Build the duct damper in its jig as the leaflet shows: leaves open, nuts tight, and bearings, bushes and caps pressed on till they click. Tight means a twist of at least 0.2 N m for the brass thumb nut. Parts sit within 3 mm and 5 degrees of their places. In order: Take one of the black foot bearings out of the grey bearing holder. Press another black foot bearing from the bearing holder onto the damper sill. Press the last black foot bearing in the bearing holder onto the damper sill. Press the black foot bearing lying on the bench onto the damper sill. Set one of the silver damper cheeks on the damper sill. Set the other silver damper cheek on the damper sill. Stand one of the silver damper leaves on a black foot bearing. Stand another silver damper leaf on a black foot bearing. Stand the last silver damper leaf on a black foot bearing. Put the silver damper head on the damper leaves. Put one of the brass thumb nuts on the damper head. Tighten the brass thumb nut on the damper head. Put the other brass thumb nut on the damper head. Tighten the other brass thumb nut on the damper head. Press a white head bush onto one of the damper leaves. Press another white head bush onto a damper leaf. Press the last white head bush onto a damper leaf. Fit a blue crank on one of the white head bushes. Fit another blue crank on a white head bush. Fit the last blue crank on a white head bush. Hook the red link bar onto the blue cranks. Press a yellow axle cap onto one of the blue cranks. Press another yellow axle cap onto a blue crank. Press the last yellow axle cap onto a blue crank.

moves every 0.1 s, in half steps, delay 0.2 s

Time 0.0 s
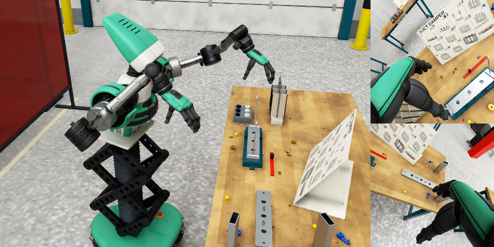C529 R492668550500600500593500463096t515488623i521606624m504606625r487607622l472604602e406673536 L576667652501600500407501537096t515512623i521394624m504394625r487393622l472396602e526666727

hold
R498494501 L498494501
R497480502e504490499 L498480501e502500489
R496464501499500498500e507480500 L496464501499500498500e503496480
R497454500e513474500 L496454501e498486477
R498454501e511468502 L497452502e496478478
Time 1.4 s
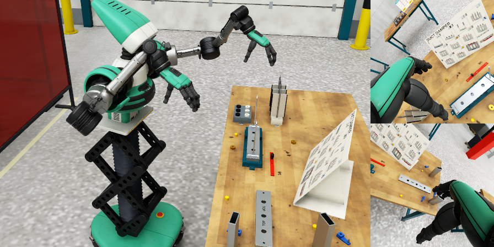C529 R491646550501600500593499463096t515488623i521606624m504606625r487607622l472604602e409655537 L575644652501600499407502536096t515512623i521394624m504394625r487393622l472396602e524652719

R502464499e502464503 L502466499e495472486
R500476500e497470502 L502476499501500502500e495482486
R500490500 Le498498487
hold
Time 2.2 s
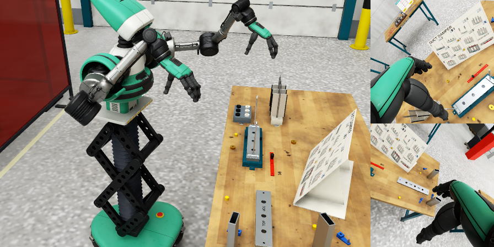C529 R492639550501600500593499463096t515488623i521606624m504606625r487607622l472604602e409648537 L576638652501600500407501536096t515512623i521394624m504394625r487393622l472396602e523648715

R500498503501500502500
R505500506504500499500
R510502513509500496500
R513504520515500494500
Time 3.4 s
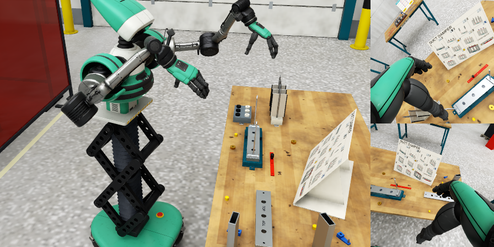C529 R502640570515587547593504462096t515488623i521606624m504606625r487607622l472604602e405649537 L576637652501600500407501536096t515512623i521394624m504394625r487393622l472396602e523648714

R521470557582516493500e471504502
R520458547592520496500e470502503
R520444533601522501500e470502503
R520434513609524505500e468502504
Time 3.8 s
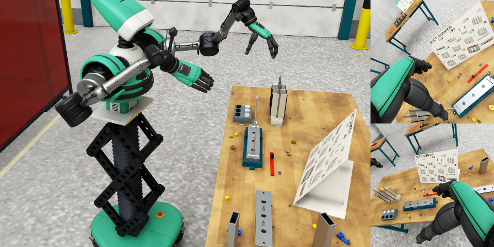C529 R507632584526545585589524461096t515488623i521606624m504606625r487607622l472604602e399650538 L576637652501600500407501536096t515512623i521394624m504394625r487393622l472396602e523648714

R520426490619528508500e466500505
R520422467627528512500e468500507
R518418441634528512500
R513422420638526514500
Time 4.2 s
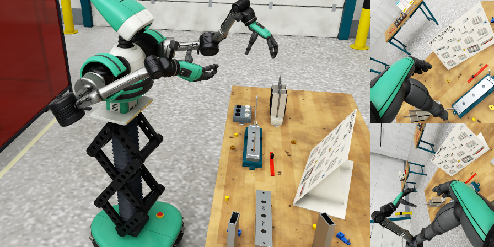C529 R512614583542470586580557481096t515488623i521606624m504606625r487607622l472604602e393650539 L576637652501600500407501536096t515512623i521394624m504394625r487393622l472396602e523648715

R506434408639520515500
R501450404639516515500
R497468410636512515500
R493488418632508516500
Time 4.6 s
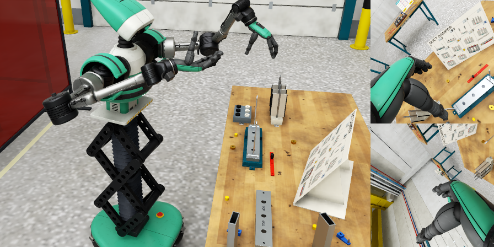C529 R514598562558420516573560533096t515488623i521606624m504606625r487607622l472604602e388649540 L576637652501600500407501536096t515512623i521394624m504394625r487393622l472396602e523648715

R493508430628506514500
R491528444626504515500
R489548458622506519500
R484566472616508521500
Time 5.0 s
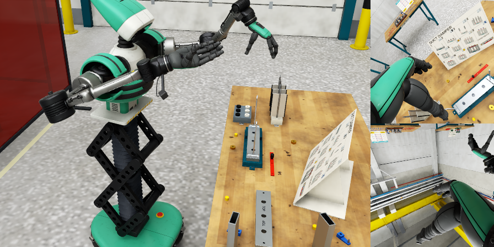C529 R513600544566449445570516570096t515488623i521606624m504606625r487607622l472604602e386648541 L576637652501600500407501536096t515512623i521394624m504394625r487393622l472396602e523648715

R480580483611510524500
R472586489603514527500e491502502
R461588492594520532500e491504502
R449588488584524535500e488502504
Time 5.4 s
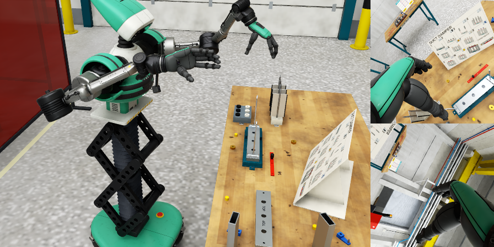C529 R509619539565517426576473560096t515488623i521606624m504606625r487607622l472604602e383647542 L576637652501600499407501536096t515512623i521394624m504394625r487393622l472396602e523648714

R437582483574526539500e484502505
R426578475566524541500e480506507
R417568473558520541500e479510508
R412558473550516540500e479514508
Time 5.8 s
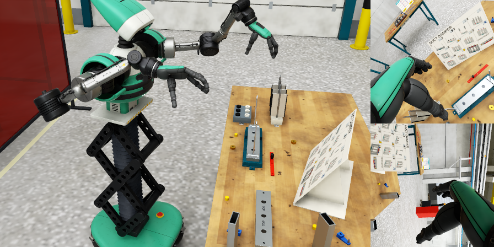C529 R495639535540571442591471528096t515488623i521606624m504606625r487607622l472604602e379648543 L576637652501600499407501536096t515512623i521394624m504394625r487393622l472396602e523648714

R416548478545510536500e480516507
R422538486540502530500e483516508
R431530495535498526500e486516505
R439524499531494522500e490516503
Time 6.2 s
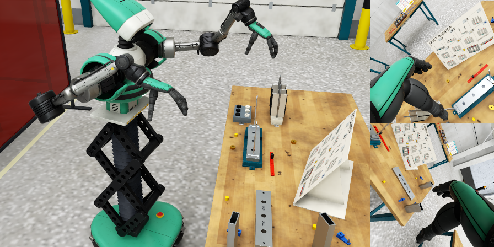C529 R477651532515594469598489515096t515488623i521606624m504606625r487607622l472604602e374652546 L576637652501600499407501536096t515512623i521394624m504394625r487393622l472396602e523648714

R447518502528492517500e492516506
R455512504524492512500e495516504 Le500500497
R462510506520492510500e500516503
R472506506518492507500
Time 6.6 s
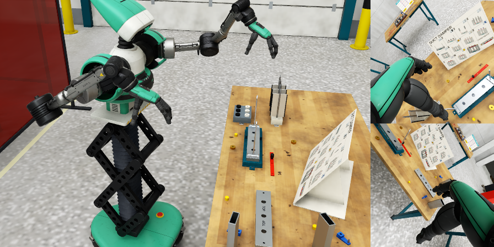C529 R464656533504599489598498519096t515488623i521606624m504606625r487607622l472604602e372656547 L576637652501600500407501536096t515512623i521394624m504394625r487393622l472396602e523648714

R478506504514494505500
R485502504508496504500
R492500503504498502500
hold
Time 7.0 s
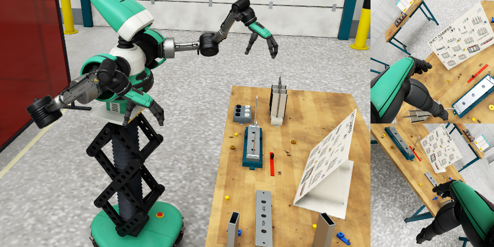C529 R459657535501600499597500523096t515488623i521606624m504606625r487607622l472604602e371657548 L576637652501600500407501536096t515512623i521394624m504394625r487393622l472396602e523648714

hold
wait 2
Li501500500m501500500r500516501l500505502
Li502500500r500543492l502529507
Li502500500m502500500r502561465l506557491
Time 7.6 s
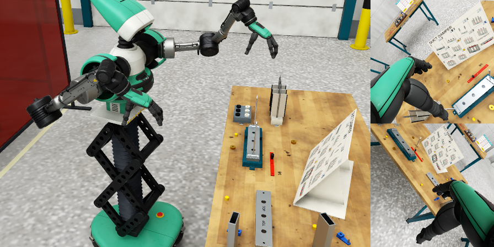C529 R459657535500600500597500523096t515488623i521606624m504606625r487607622l472604602e371657548 L576637652501600500407501536096t515512623i521394624m504394625r487394622l472396602e523648714

Lr503546448l507557463
Ll504530455
Lr501503482l500506469
Ll500499488
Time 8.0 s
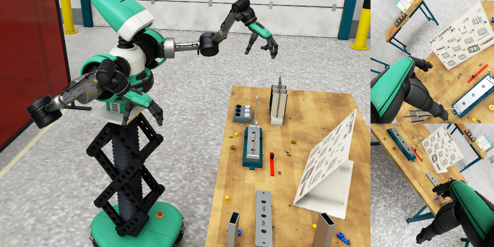C529 R459657535500600500597500523096t515488623i521606624m504606625r487607622l472604602e371657548 L576637652501600500407501536096t515512623i523394624m506394625r490460578l479461581e523648714

Lt500499500i500505501m500502500r500499496
L499506506500504500500t500493501i500510501m500507500l501500498
L497516512500510500500t500489501i501514501m500512500
L495532524500518500500t500485501i501512500m500512500
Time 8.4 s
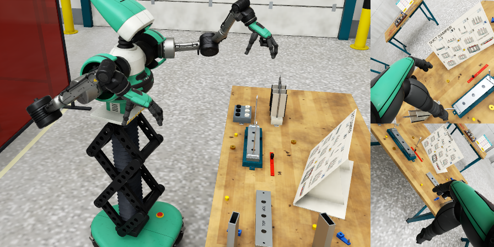C529 R459657535500600500597500523096t515488623i521606624m504606625r487607622l472604602e371657548 L576637652501600500407501537096t515511623i523398625m506395625r490460567l479461560e523648715

L494550535500528500500t500487500i500511500m500512500
L490570550500538500500t500488500i500511500m500512500
L487582560498544501500t500487500i500511500m500512500
L487590562498548501500t500487500i500511500m500512500
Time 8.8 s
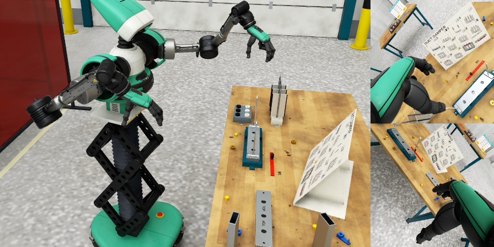C529 R459657535500600500597500523096t515488623i521606624m504606625r487607622l472604602e371657548 L574646658501600500414501551066t515494624i524415626m506411625r490460566l479461559e522658725

L487592565500552503500t500490500i500505500m500510500
L487594565500552503500t500498500i500504500m500505500
L487594565498550501500t500498500m500503500
L485594564498550501500t500495499i500505499m500503499r500500499
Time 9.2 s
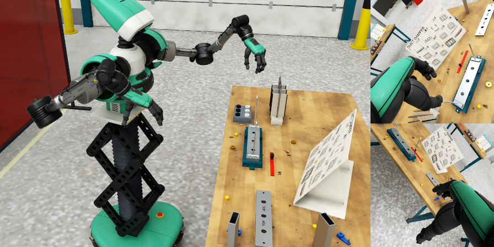C529 R459657535500600500597500523096t515488623i521606624m504606625r487607622l472604602e371657548 L571665671501600500438501578040t515480624i524426626m506426625r490460566l479461559e514672742

L487592565501552502500t499500500i500501500m500501500r499500500e458524554
L487594565501552502500t499500500i500499500
L487594565498550501500t500501500
L485594564498550501500
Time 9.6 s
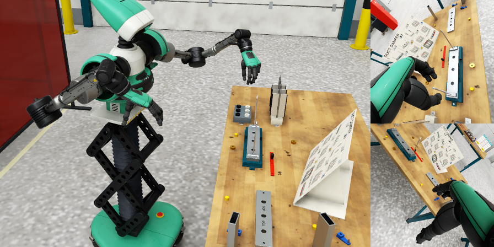C529 R459657535500600500597500523096t515488623i521606624m504606625r487607622l472604602e371657548 L568685685501600500472500596035t515479624i524429625m506428625r490460566l479461559e505678754

L488592564500552500500r501500500
L488592564500552500500
L487594562500550500500
L486592558502548499500
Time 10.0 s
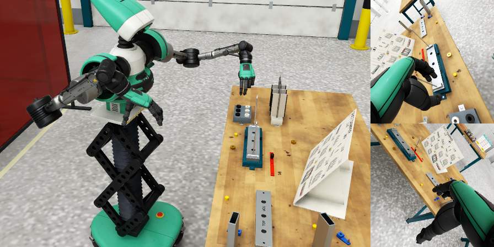C529 R459657535500600500597500523096t515488623i521606624m504606625r487607622l472604602e371657548 L566705698500600499509501600036t515479624i524428625m506427625r490460566l479461559e500682758

L488588551502542499500
L490576540501532502500
L493564528501524502500
L496544515502514499500
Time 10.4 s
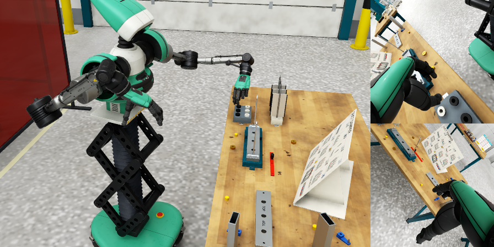C529 R459657535500600500597500523096t515488623i521606624m504606625r487607622l472604602e371657548 L563725710500600499541501591036t515479624i524428625m506427625r490460566l479461559e499685757

L499526506
L500512503
hold
L500500500
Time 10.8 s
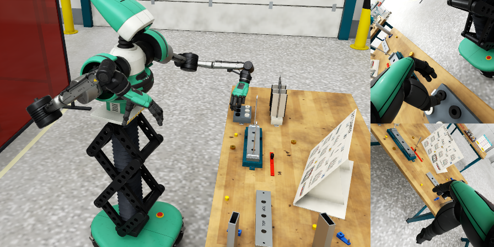C529 R459657535500600500597500523096t515488623i521606624m504606625r487607622l472604602e371657548 L562733713500600500548500588036t515479624i524428625m506427625r490460566l479461559e498687756

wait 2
L500502500
L501504502
L504506502
L505506504
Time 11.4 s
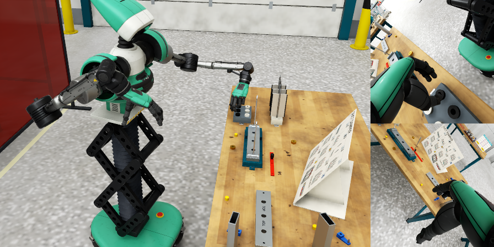C529 R459657535500600500597500523096t515488623i521606624m504606625r487607622l472604602e371657548 L562734713500600500548500588036t515479624i524428625m506427625r490460566l479461559e498687756

L505508504
L504508505
L504508505
L505508504
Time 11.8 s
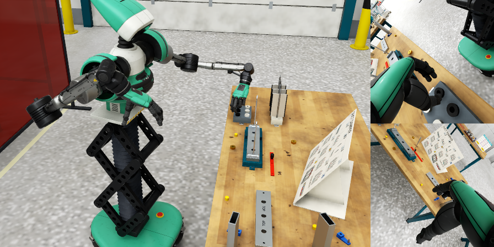C529 R459657535500600500597500523096t515488623i521606624m504606625r487607622l472604602e371657548 L563736714500600500548500588036t515479624i524428625m506427625r490460566l479461559e499687755

L505508504
L505510504
L505510504
L504508502
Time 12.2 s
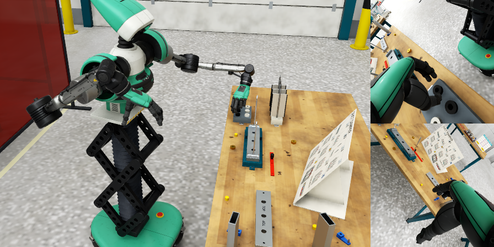C529 R459657535500600500597500523096t515488623i521606624m504606625r487607622l472604602e371657548 L564738715500600500548500588036t515479624i524428625m506427625r490460566l479461559e500687754

L502508503
L501510502
L500512500
L502510499
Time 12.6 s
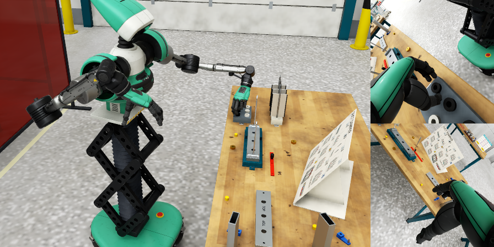C529 R459657535500600500597500523096t515488623i521606624m504606625r487607622l472604602e371657548 L565740716500600500548500588036t515479624i524428625m506427625r490460566l479461559e500688753

L502510499
L503510498
L503510498
L500500500
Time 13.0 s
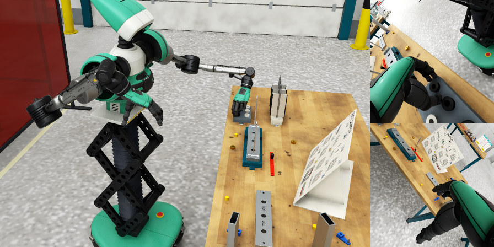C529 R459657535500600500597500523096t515488623i521606624m504606625r487607622l472604602e371657548 L566742715500600500548500588036t515479624i524428625m506427625r490460566l479461559e501689752

hold
hold
hold
hold
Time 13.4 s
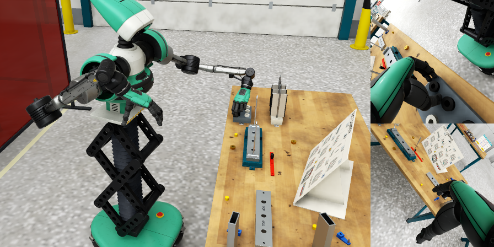C529 R459657535500600500597500523096t515488623i521606624m504606625r487607622l472604602e371657548 L566742715500600500548500588036t515479624i524428625m506427625r490460566l479461559e500689752

hold
Li500501500m500501500
Lt500496500i500505500m500505500
hold
Li500505500m500505500
Lt500497500i500505500m500505500
Lt500497500i500505500m500502500
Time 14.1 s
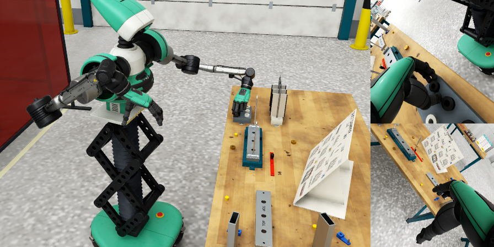C529 R459657535500600500597500523096t515488623i521606624m504606625r487607622l472604602e371657548 L566742715500600500548500588028t515476624i524433625m506432625r490460566l479461559e501689752

Lt500497500i500505500m500499500
Lt500496500i500505500m500499500
Li500501500
Lt500496500
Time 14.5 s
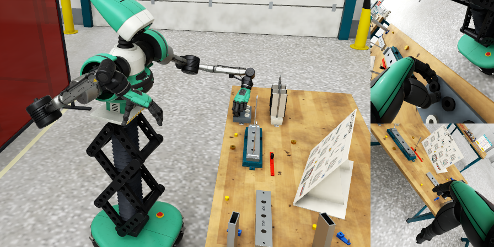C529 R459657535500600500597500523096t515488623i521606624m504606625r487607622l472604602e371657548 L565742715500600500548500588022t515472624i524437626m506433626r490460566l479461559e501689752

L501500502t500499500i499504499m500502499
Lt500495499i499506499m500504499r500500498l500499499
Lt500491498i499509498m500506498r500500497l501500497
Lt501490497l501500497
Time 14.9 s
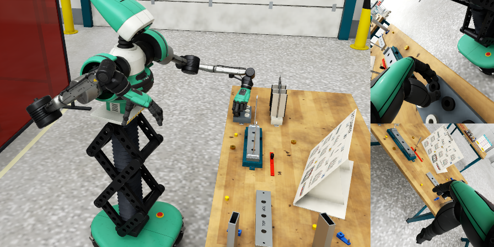C529 R459657535500600500597500523096t515488623i521606624m504606625r487607622l472604602e371657548 L566742715500600500548500588020t515470624i524438626m506433625r490460566l479461559e501689752

Lt501489497i498509497m500506498r500500497l501500497
Lr500500497
Ll500500498
Lr499500497l500500498
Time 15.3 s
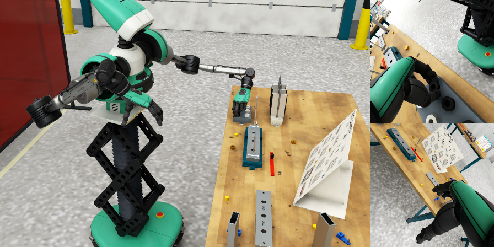C529 R459657535500600500597500523096t515488623i521606624m504606625r487607622l472604602e371657548 L565742715500600500548500588018t515470624i524439626m506434625r491460561l479461555e501689752

hold
Li499508498r500499497l500499498
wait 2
Lr499499499l500499499
hold
